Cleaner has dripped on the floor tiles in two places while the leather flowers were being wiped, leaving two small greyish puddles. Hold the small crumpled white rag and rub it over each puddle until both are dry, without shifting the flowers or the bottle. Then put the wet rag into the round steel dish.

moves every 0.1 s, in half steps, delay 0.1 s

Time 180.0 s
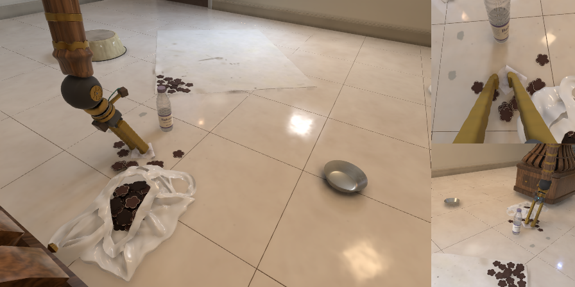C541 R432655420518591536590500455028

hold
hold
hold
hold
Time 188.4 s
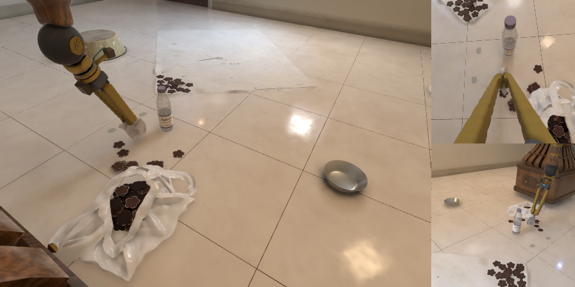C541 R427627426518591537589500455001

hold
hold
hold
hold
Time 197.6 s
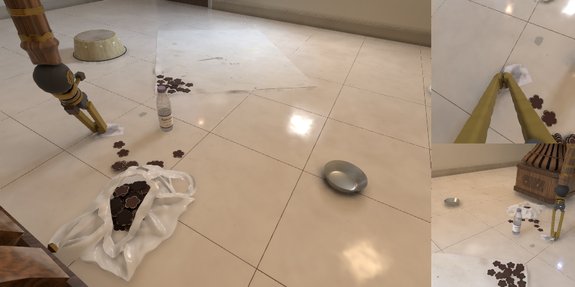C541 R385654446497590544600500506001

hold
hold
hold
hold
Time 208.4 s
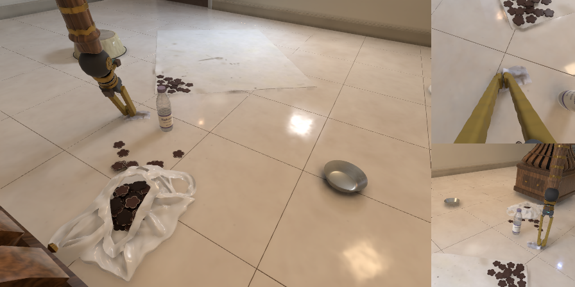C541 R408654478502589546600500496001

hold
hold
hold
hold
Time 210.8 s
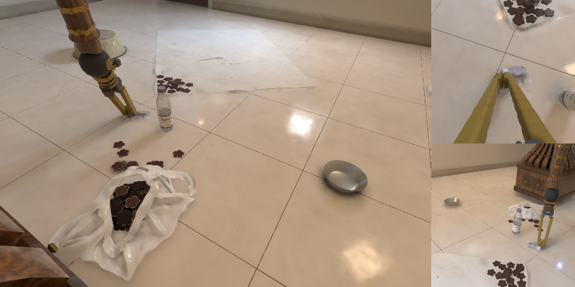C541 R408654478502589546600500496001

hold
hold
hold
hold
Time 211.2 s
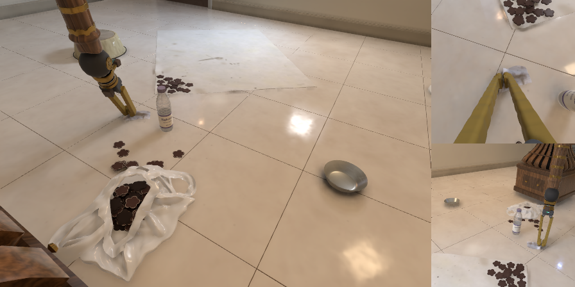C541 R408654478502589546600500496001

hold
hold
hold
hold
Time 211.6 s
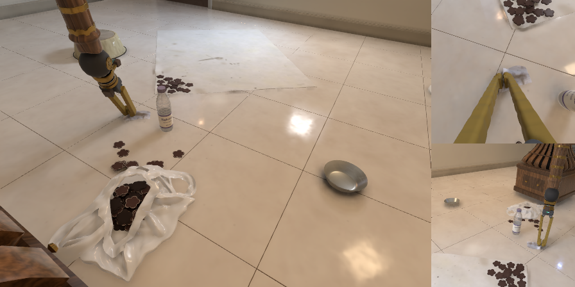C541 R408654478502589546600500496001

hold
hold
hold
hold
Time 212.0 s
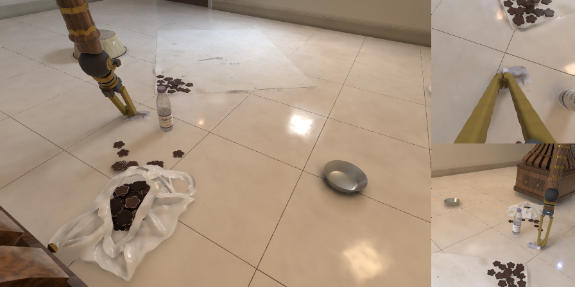C541 R408654478502589546600500496001

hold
R500500494
R497500487
R498498485
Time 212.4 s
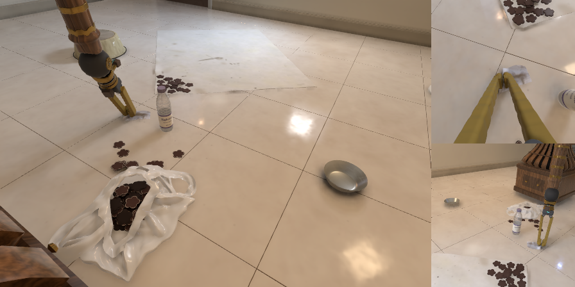C541 R407654476502589546600500496001

R497498489
R497500503
R498500516
R499498529
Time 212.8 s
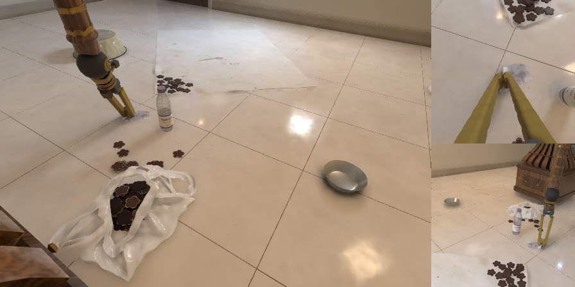C541 R407654477502589546600500496001

R498498534
R499500531
R499498520
R497498505
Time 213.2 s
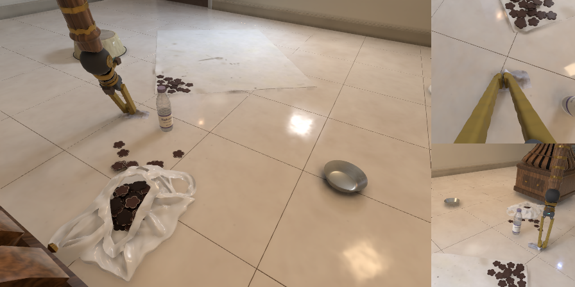C541 R406654483502589545600500496001

R496500493
R497500481
R496498474
R496498476
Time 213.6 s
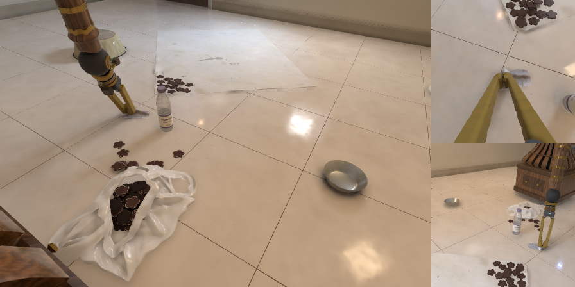C541 R406654479502589546600500496001

R495500486
R496500501
R498500516
R499498529
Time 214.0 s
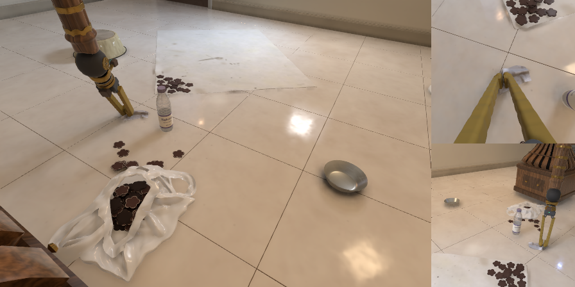C541 R405654480502589546600500496001

R499498535
R499500529
R499500520
R497500503
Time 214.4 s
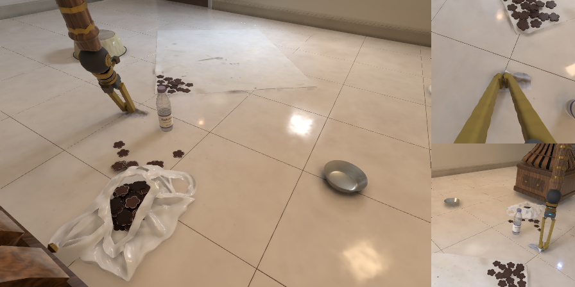C541 R405654485502589545600500496001

R494498492
R491488485
R489476485
R486458490
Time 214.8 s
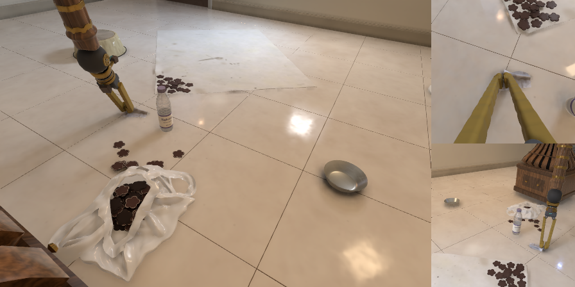C541 R403652483502589546600500496001

R485440494
R490418491
R495402488
R498412491
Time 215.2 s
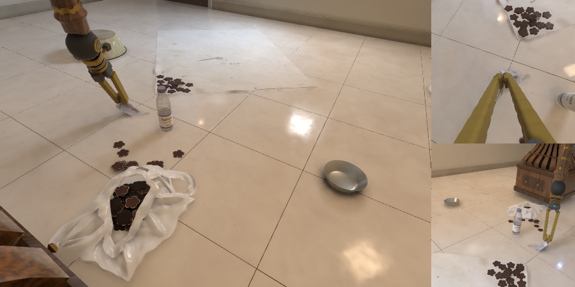C541 R401635481502589546600500496001

R500436494
R501466496
hold
R500498500
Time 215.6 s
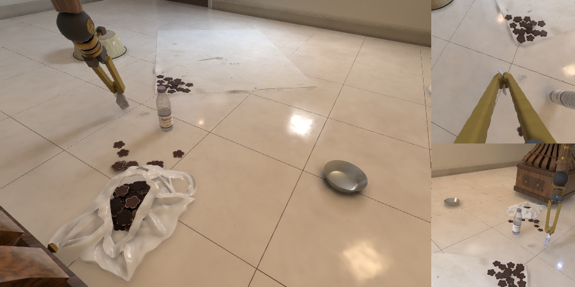C541 R401627480502589546600500496001

hold
hold
hold
hold
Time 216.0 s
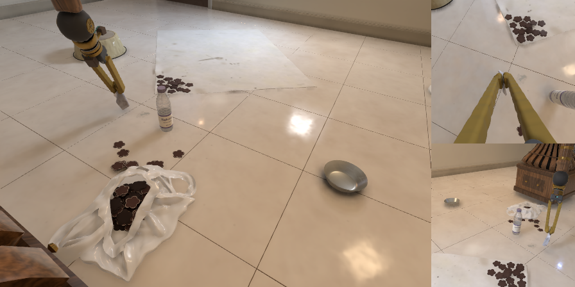C541 R401626480502589546600500496001

hold
hold
hold
hold
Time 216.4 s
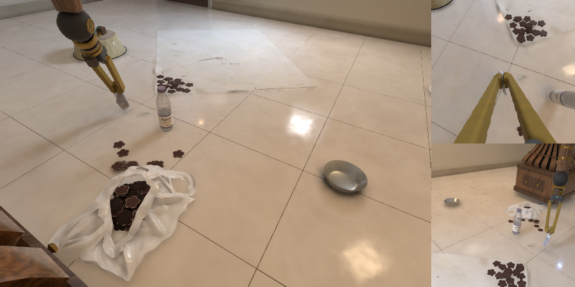C541 R401626480502589546600500496001

hold
hold
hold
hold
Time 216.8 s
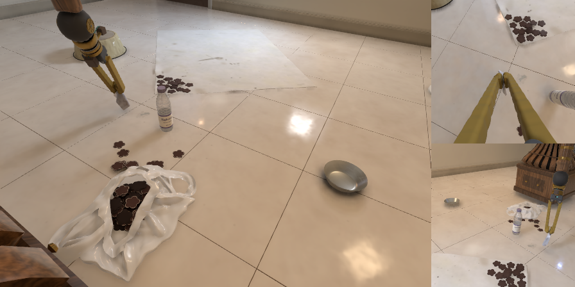C541 R401626480502589546600500496001

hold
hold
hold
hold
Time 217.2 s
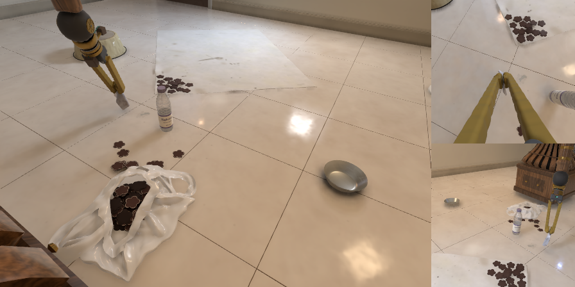C541 R401626480502589546600500496001

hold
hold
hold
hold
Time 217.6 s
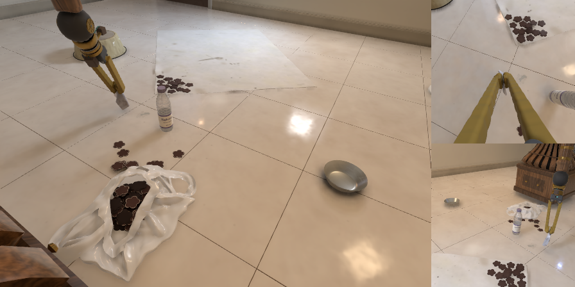C541 R401626480502589546600500496001

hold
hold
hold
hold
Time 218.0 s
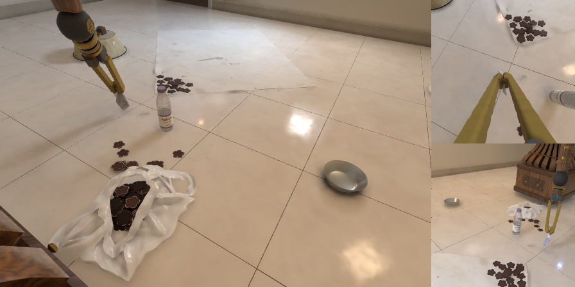C541 R401626480502589546600500496001

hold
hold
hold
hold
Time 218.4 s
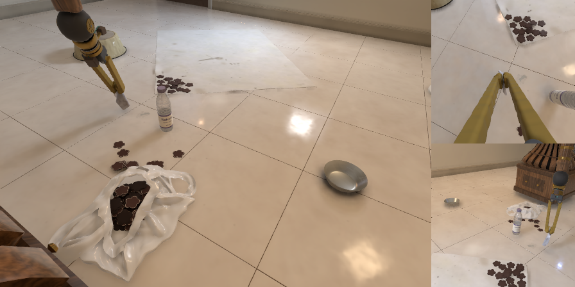C541 R401626480502589546600500496001

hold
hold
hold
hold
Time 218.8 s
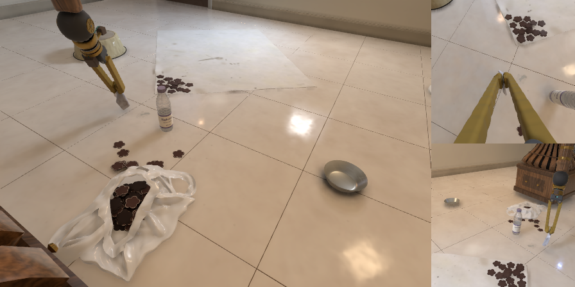C541 R401626480502589546600500496001

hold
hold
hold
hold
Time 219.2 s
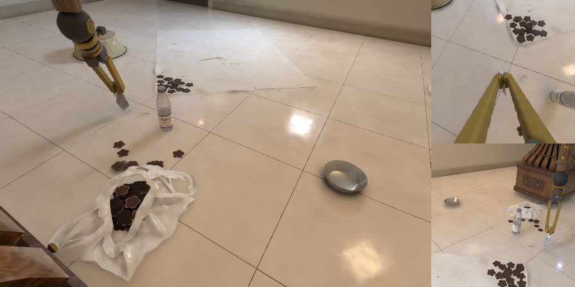C541 R401626480502589546600500496001

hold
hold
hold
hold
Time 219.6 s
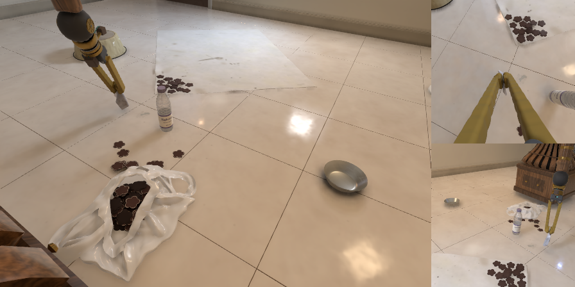C541 R401626480502589546600500496001

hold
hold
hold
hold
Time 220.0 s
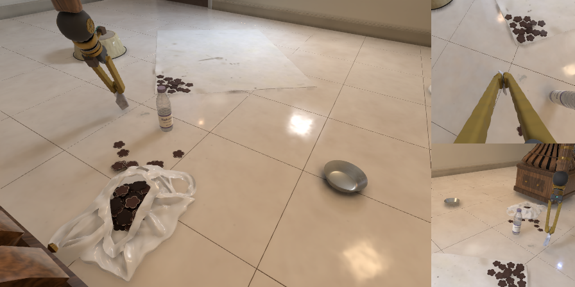C541 R401626480502589546600500496001

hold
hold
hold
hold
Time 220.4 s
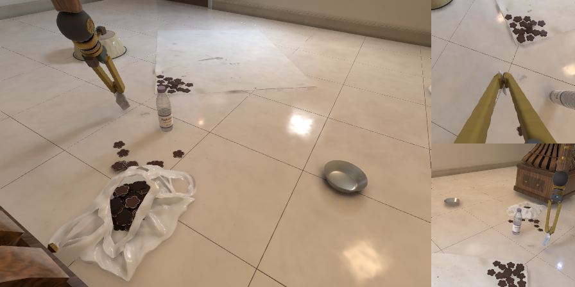C541 R401626480502589546600500496001

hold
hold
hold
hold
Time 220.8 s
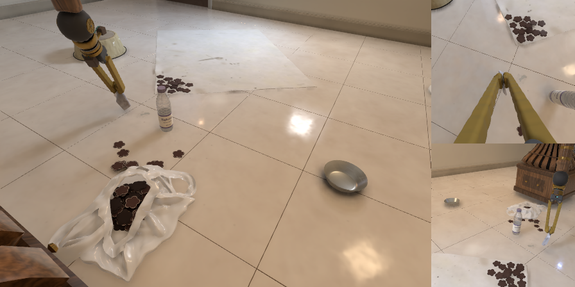C541 R401626480502589546600500496001

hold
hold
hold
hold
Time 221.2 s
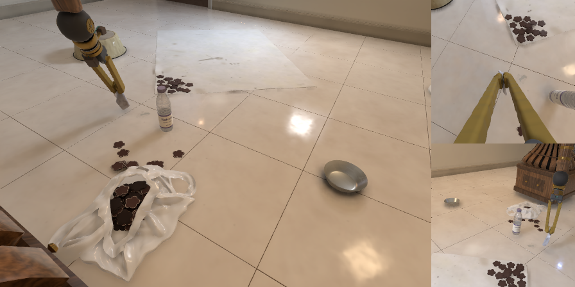C541 R401626480502589546600500496001

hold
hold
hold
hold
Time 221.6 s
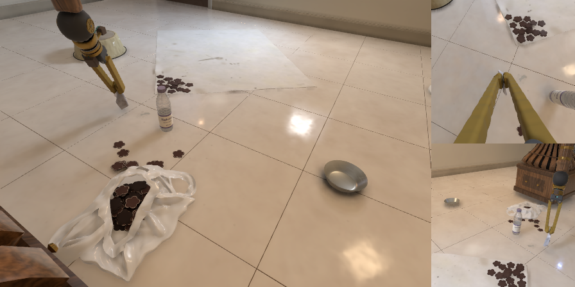C541 R401626480502589546600500496001

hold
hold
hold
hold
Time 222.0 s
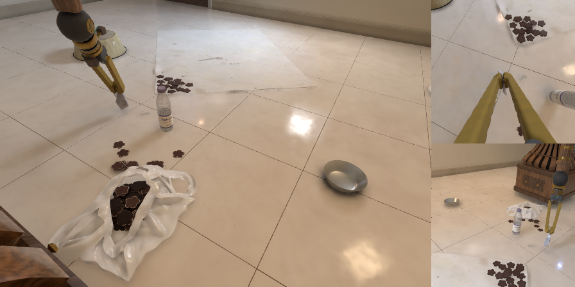C541 R401626480502589546600500496001

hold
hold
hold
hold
